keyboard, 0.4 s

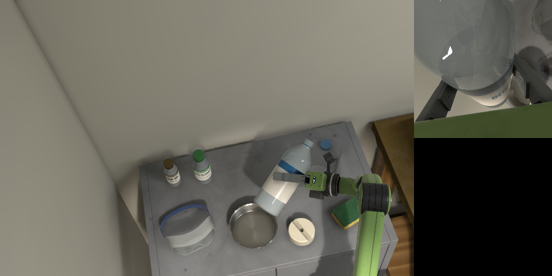R 40 1425 790, -92 22 31, 32 89 31, 79. Camera 1605, -10 83 55, 99 12 0

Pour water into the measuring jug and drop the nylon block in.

> d16 r2 s17 k6 q1 j7 x7
